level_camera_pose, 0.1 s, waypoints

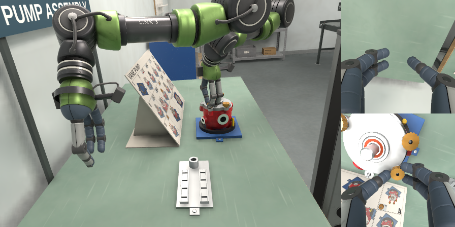R 109 342 817, -1 100 -1, 35 0 -94, 16, tips 0 -20 145, 12 13 146, -12 13 146. L -181 267 430, 0 100 0, 2 0 -100, 30, tips 0 24 145, 12 -23 147, -12 -23 146. Base. Camera 1319, -4 41 91, 100 9 0
R527585454499600499535500406016t500500500i500500500m500500500 L455567357500600500502500400030t500500500i500500500m500500500 B500500500

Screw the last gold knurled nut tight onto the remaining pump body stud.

R527585455500600500591500459022t500497500i500502499m500503500 L455566358500600500503500400030
